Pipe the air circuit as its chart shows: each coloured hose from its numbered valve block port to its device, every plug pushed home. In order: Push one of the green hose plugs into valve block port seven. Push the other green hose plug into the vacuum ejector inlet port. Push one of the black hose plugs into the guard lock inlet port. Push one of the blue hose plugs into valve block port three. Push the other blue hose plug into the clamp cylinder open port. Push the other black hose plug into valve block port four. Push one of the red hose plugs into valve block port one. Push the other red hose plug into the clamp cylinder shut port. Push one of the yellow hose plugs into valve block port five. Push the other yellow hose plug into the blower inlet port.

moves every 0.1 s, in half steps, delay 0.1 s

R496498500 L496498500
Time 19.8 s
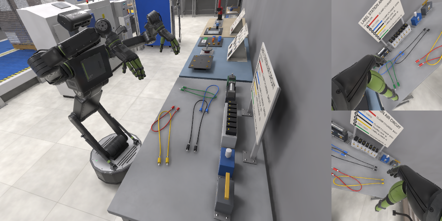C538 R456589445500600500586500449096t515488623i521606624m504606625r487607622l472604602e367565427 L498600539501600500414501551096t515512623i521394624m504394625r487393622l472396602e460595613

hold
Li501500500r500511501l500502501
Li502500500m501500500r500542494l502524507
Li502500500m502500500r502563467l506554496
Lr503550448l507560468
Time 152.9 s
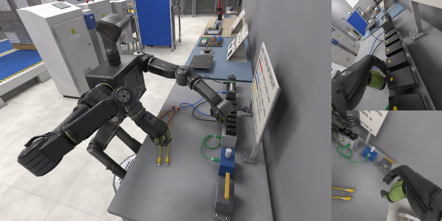C538 R485624367500600500593500464025t516527624i524566625m506566625r490540566l479539559e403597334 L566671442504600504492505400007t512460622i524439627m506437626r490457556l478458551e519610474

L518496502494502498500
L517496499
hold
Lt507471485i497522491m499520490
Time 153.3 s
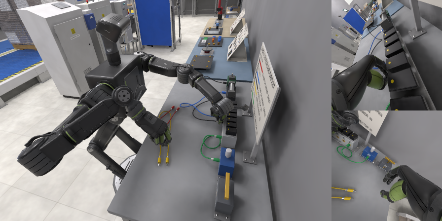C538 R485624368500600500593500464025t516527624i524566625m506566625r490540566l479539559e403597334 L566671442503600503492503400007t512461622i524439627m506437626r490457556l478458551e520610476

L508496503496502500500t502489497i499508498m500507498
L500496507492502502500t500501500i499499500m500499500
L497496508493500503500t499502499i498496500m500497500
L495496508498500503500t499503499i499495500m500495500
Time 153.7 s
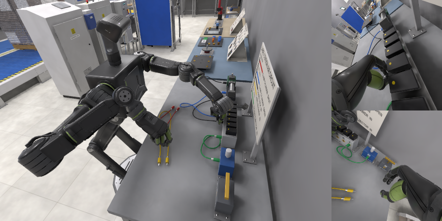C538 R486625367500600500593500464025t516527624i524566625m506566625r490540566l479539559e403597334 L566671442502600499492499400011t512464623i524438627m506437626r490457556l478458551e522609479

L493490507501504503500t501508500i499493499m500493499r500500503l501502503
L491480506502508501500t503509501i499496499m500497499r500501504l500501503
L486466507500514500500t503507502i500499499m500501500r500502507l500502505
L476456511500518500500t502502501m500503500r500501504l500501503
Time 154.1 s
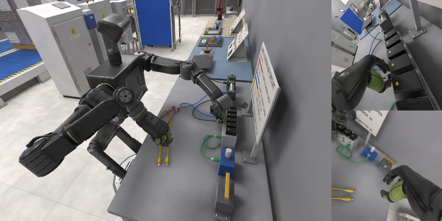C538 R486624367500600500593500464025t516527624i524566625m506566625r490540566l479539559e403597334 L565668443500600500488500401026t514472623i523432626m506431625r490458559l478459554e524607482

L458454521500516500500r500499503e517442544
L442458532i500501500r500500502l501500502e514430549
L428470549500486500500r500500502e509434549
L423486560500466500500e505446544
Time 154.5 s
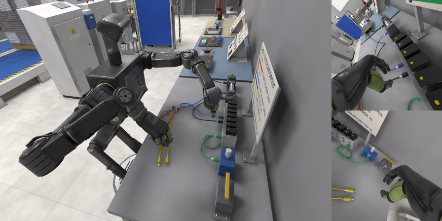C538 R486624368500600500593500464025t516527624i524566625m506566625r490540566l479539559e403597334 L555659448501600499480500402025t515473624i524433625m506433625r490459564l479460557e527596492

L422496569501450503500r500501501l500500502e503456547
L423500572501442503500r500501501e503464552
L422502574501438503500r500501501e508490565
L422502574501438503500e510506577
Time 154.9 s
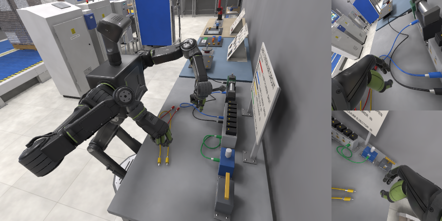C538 R486624367500600500593500464025t516527624i524566625m506566625r490540566l479539559e403597334 L536659464502600500523499403025t515473624i524434625m506434625r490460565l478460559e529585507

L422504574501436503500
L422502574501436503500
L423502572502438501500
L424504570500440500500
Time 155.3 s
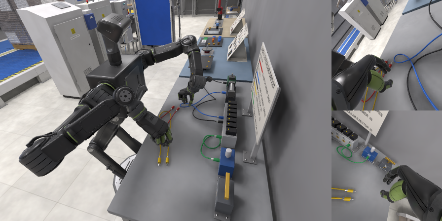C538 R486624368500600500593500464025t516527624i524566625m506566625r490540566l479539559e403597334 L521660478501600500559499420025t515473624i524434625m506434625r490460566l478460560e529586521

L434510562499448502500
L449514550501458503500
L468514532501472503500
L483512515499486502500
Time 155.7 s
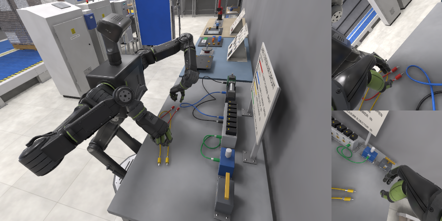C538 R486624368500600500593500464025t516527624i524566625m506566625r490540566l479539559e402598334 L508662490501600500583499445025t515473624i524434625m506434625r490460566l478460560e526587540

L494508506500494500500
hold
hold
hold
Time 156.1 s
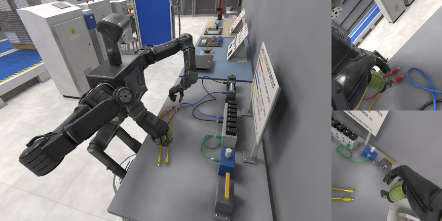C538 R486625367500600500593500464025t516527624i524566625m506566625r490540566l479539559e402598334 L507664491501600500586499448025t515473624i524434625m506434625r490460566l478460560e525588543

hold
L499508502
L499520502
L500534500500498500500e506514490
L501548498500496500500e508518488
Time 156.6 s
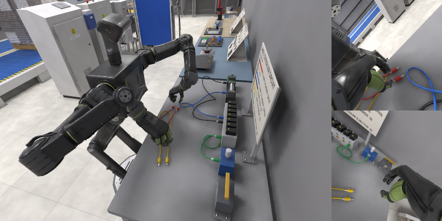C538 R486624368500600500593500464025t516527624i524566625m506566625r490540566l479539559e402597334 L507667490501600500586499448025t515473624i524434625m506434625r490460566l478460560e526590541

L500552500
L499548502
L500538500
L499528502
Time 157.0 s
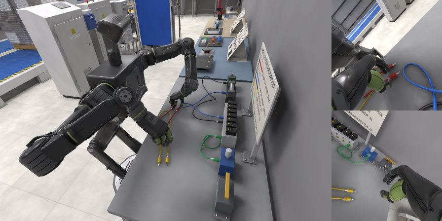C538 R486625367500600500593500464025t516527624i524566625m506566625r490540566l479539559e403598334 L508677490500600500586500450025t515473624i524434625m506434625r490460566l478460560e527595539

L499518502
L499510502
hold
hold
